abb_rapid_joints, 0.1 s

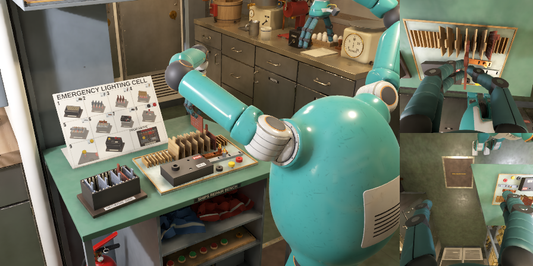R joints 156 80 -103 92 135 -115 -44, 328 -270 457, 0 0 -100, 0 100 0, 126, tips 0 -75 146, 12 74 147, -12 74 147. L joints 116 49 -96 78 -67 85 -44, 531 141 192, 2 4 -100, -5 -100 -4, 0, tips 0 8 145, 12 -8 146, -12 -8 146. Torso joints 481. Base. Camera -717 938 843, 75 -49 -45, -55 -83 -1
T_ROB_R: MoveAbsJ [155.7,79.5,-103.5,91.6,135.1,-114.6,-43.8], vmax, fine, tool0;
T_ROB_R: g_MoveTo 126.1;
T_ROB_R: Set_thumb [0.0,-74.9,145.6];
T_ROB_R: Set_index [11.5,73.6,146.7];
T_ROB_R: Set_middle [-11.5,73.6,146.7];
T_ROB_L: MoveAbsJ [116.3,49.3,-95.8,78.4,-67.2,85.0,-43.7], vmax, fine, tool0;
T_ROB_L: g_MoveTo 0.0;
T_ROB_L: Set_thumb [0.0,8.0,144.6];
T_ROB_L: Set_index [11.5,-8.2,146.3];
T_ROB_L: Set_middle [-11.5,-8.4,146.2];
Set_torso [481.2];
Set_base [0.0,0.0,0.0];

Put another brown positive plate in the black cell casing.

T_ROB_R: MoveAbsJ [155.6,79.5,-103.5,91.7,135.1,-114.6,-43.8], vmax, fine, tool0;
T_ROB_L: MoveAbsJ [115.6,58.1,-96.6,85.1,-68.6,84.5,-45.3], vmax, fine, tool0;
T_ROB_L: Set_thumb [0.0,-11.3,133.8];
T_ROB_L: Set_index [11.5,6.8,139.1];
T_ROB_L: Set_middle [-11.5,6.7,139.0];
Set_base [0.0,-0.1,0.0];
